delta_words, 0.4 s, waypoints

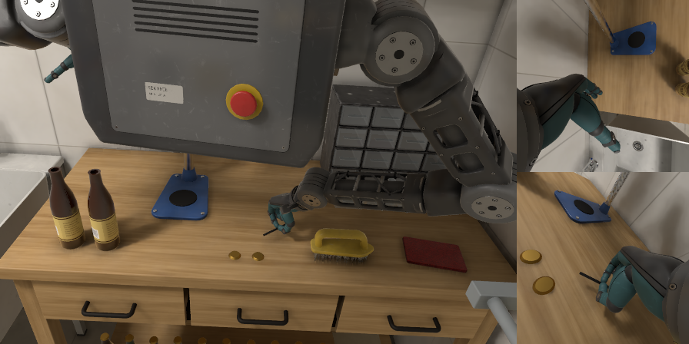R 95 693 821, 0 100 -1, -51 1 86, 0, tips 18 36 105, 19 51 108, 6 44 63, -10 42 57. L -482 393 1013, -53 82 -23, -63 -56 -54, 96, tips 15 12 123, 21 -106 124, 4 -106 125, -13 -107 122. Base. Camera 1620, 3 53 85, 100 -6 0

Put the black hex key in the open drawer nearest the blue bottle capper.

R up 10t501506498i501494496m500500499r500500500 L right 0 B500500500
